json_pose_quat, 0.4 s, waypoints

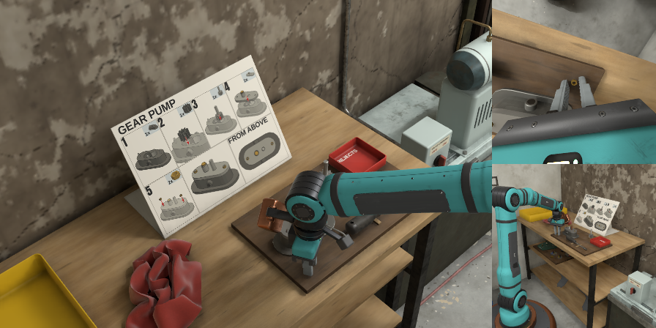R 644 102 28, -1 0 -100, -18 98 0, 20. Camera 241 895 1190, 42 -60 -69, -85 -52 -7
{"arm": {"position": [0.644, 0.102, 0.028], "rotation": [0.003, 0.091, -0.996, -0.001], "gripper": 0.020}}

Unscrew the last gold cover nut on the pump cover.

{"arm": {"position": [0.648, 0.092, 0.107], "rotation": [0.003, -0.010, -1.000, -0.001]}}
